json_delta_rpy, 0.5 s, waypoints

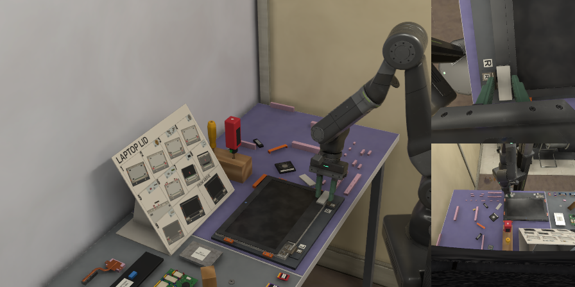R 193 313 37, -23 13 -97, 51 86 0, 33. Base. Camera -1284 527 1142, 85 7 -52, 4 -100 -7

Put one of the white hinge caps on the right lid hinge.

{"arm": {"position": {"x": 14.8, "y": 5.6, "z": 20.0}, "rotation": {"roll": -0.2, "pitch": -1.4, "yaw": 5.3}}, "base": {"forward": 0.0, "left": 0.3, "turn_left": 0.0}}
